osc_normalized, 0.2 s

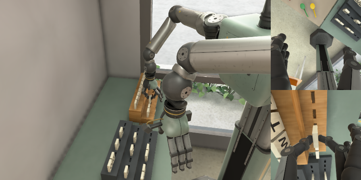R 281 -517 907, -1 0 -100, -88 48 1, 6, tips 0 -13 144, 23 78 145, 0 11 146, -23 77 145. L 479 164 1250, 0 0 -100, 0 -100 0, 126, tips 0 76 145, 23 -74 147, 0 -74 147, -23 -74 147. Base. Camera 712 567 1796, -24 -78 -58, -95 31 -2

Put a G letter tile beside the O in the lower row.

[-0.003, -0.003, -0.074, 0.000, 0.000, 0.000, 1.00, 0.000, 0.000, 0.000, 0.000, 0.000, 0.000, 0.000, 0.000, 0.000, 0.000, 0.000, 0.000, 0.002, 0.000, -0.001, 0.000, 0.000, 0.000, -1.00, 0.000, 0.000, 0.000, 0.000, 0.000, 0.000, 0.000, 0.000, 0.000, 0.000, 0.000, 0.000, 0.000, 0.000, 0.000]
